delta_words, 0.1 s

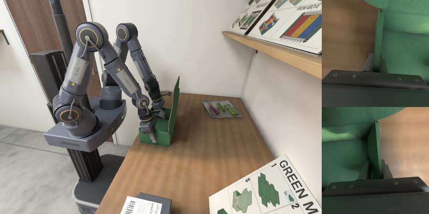R -31 528 588, 29 95 -7, -23 0 -97, 27. L 20 537 814, 35 93 -8, -23 0 -97, 9. Base. Camera 1381, 0 50 87, 100 0 0

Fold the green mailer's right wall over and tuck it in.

R right 1 down 4 near 7 tipnear 1 tipright 4 close 19 L right 1 down 4 tipright 1 close 1
